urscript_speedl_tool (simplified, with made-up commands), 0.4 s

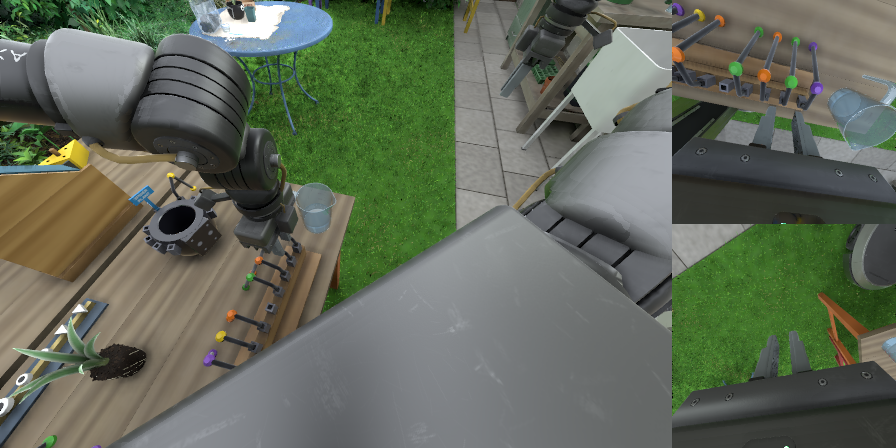R 429 290 587, -12 99 6, -45 0 -89, 16. L -107 393 206, 3 100 -1, 27 1 96, 24. Base. Camera 552, 0 84 54, 100 0 0

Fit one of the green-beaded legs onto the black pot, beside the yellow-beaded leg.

right: speedl(in_tool([0.000, 0.000, 0.000, 0.00, 0.00, 0.00]), a=5)
right: rq_move(218)
left: speedl(in_tool([-0.003, 0.000, 0.048, -0.02, 0.01, 0.00]), a=5)
left: rq_move(200)
set_base([0.000, 0.000, 0.000])
